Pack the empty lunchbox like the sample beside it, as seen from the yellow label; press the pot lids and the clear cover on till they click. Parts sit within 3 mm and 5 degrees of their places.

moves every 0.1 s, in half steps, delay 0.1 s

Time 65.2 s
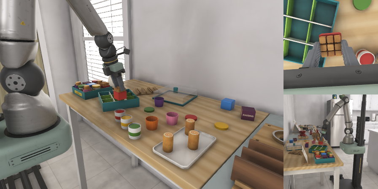C518 R472558444523596515557500418039e419435388

R443508514500532502500
R464512508500520502500
R482512503500510502500
R494506502
hold
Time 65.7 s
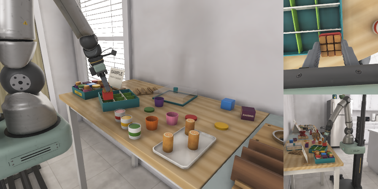C518 R458559448526596509534499406039e416435389

hold
R500502500
R500514500500502500500
R500526498
R502532500
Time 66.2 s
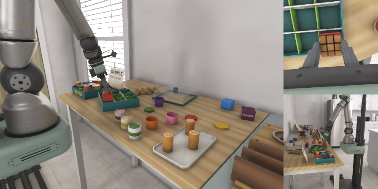C518 R458562448526596508533499406039e418435390

R500532500
R500526500502500500500
R500518500
R500510500
hold
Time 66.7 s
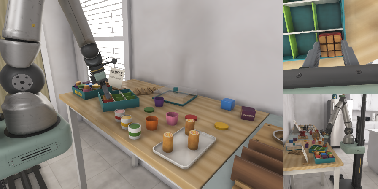C518 R458569448526596509533500406039e425437395

hold
hold
hold
hold
R500502500500500500508
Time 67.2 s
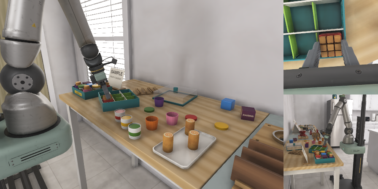C518 R458569448526596509533500406039e426437395

hold
hold
hold
R500496498
R500484498
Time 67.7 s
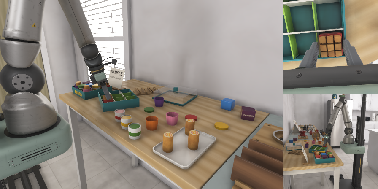C518 R458569448526596509533500406047e426437395

R500472500
R502462502
R502458500
R500466500
R498478500
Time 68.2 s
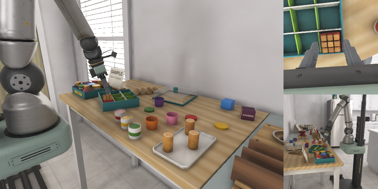C518 R458560447526596509533500406047e418435390

hold
R500498500
hold
hold
hold
B501492500
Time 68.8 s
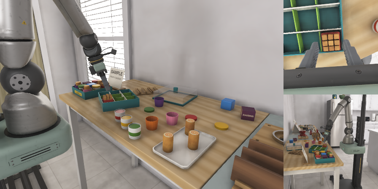C518 R458558448526596509533500406047e415434388

B501480500
B499466500
B500455500
B501447500
B500442500
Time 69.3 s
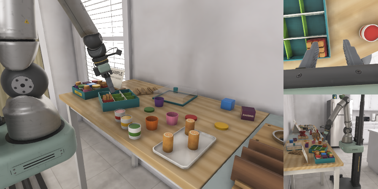C518 R467558438526596509533500406047e424434378

B500440500
B500441500
B500446500
B500454500
B501465500
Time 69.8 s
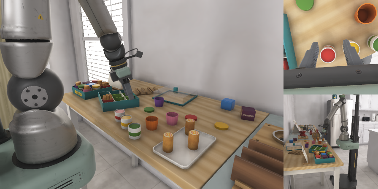C518 R489558413526596509533500406047e446434354

B501477500
B499490500
hold
hold
hold
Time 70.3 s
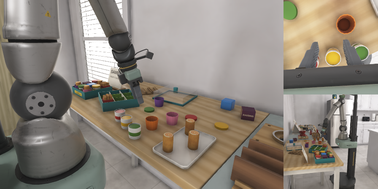C518 R497558405526596509533500406047e453434346

hold
hold
R520502507500498500517
R543502515500496500500
R572504527500494500500
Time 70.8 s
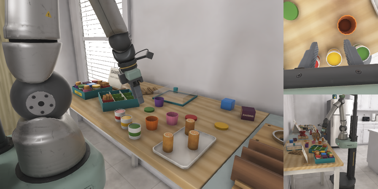C518 R498558406526596509534500406063e455435347

R597504534502492498500
R613506538502490498500
R617506542502486498500
R619506544502486498500
R621506544502486496500e593540512
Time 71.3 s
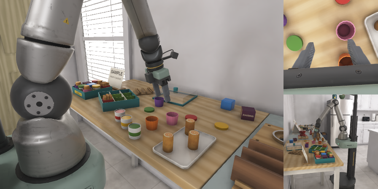C518 R525559415525596512542501409064e476440353

R621506544502484496500
R619506544502484496500
R619506544502484496500
R619508544504484498500
R619508544504484498500
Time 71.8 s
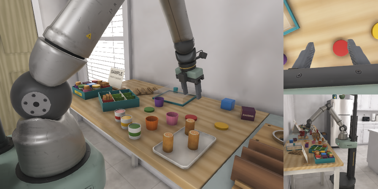C518 R558561428525595517555500416064e501454356

R619510544502484496500
R617512544502486496500e573590519
R615512542502488498500
R603514537502490498500
R583514534502492496500
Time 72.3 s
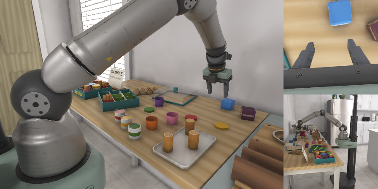C518 R591565439524595522566501425064e523478362

R556514524502494498500
R533514514
R515508507
hold
hold
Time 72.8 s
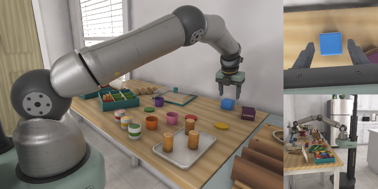C518 R605569445523594524569501428064e529493369

hold
R500514500500500498500
R500526500
R498530500
R498524500
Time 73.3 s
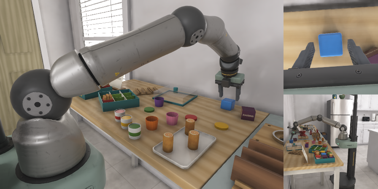C518 R605571445525594524569500428064e529494369

R500514500
hold
hold
hold
hold
R500500500500500500483
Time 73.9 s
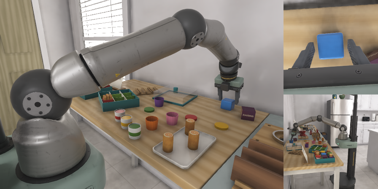C518 R605575445525594524569500428064e529495369

hold
hold
hold
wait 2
R498480500
R492460501500502500500
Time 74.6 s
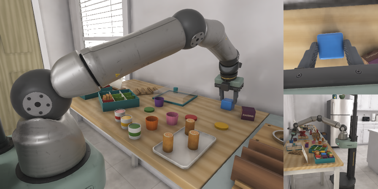C518 R605575445524594524569500428049e529495369

R462446507500504500500
R431444513500506500500
R407448516500506500500e457416487
R393460517500508500500e449418489
R387470518500510500500
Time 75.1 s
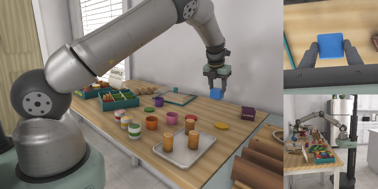C518 R588561447526594523566500425049e522479367

R383474520500510500500
R385478518500510502500
R383482520500510502500
R383484520500512500500
R383486520498512500500
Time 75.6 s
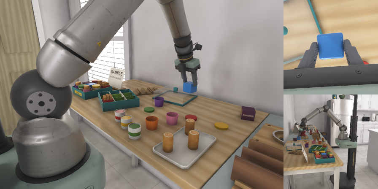C518 R556554453528594520558500418049e504460369

R383488518498512502500
R383490520500512502500e443472512
R383490520500510500500e447476512
R383492518500510500500
R383496518500512500500
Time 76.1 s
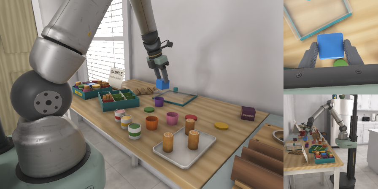C518 R523551458530594517548500412049e486450373

R383496520500512500500
R383498520500510500500
R383500520500510502500
R383502520498510502500
R387504520500508500500
